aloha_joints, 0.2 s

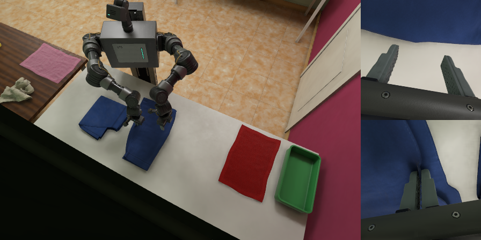R joints 106 -15 -125 69 -63 29 22, 542 27 17, -4 -8 -100, -46 -88 9, 5. L joints 118 20 -124 80 -71 30 -150, 606 233 137, 0 0 -100, -89 46 0, 65. Torso joints 624. Base. Camera 1158 307 1272, -45 2 -89, 2 100 1
[2.056, 0.341, -2.171, 1.396, -1.231, 0.523, -2.612, 0.59, 1.843, -0.256, -2.175, 1.206, -1.104, 0.510, 0.382, 0.04, 0.624, 0.000, 0.000, 0.000]

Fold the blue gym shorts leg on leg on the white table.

[2.056, 0.341, -2.171, 1.396, -1.231, 0.523, -2.613, 0.59, 1.853, -0.254, -2.170, 1.212, -1.108, 0.514, 0.383, 0.06, 0.624, 0.000, 0.000, 0.000]
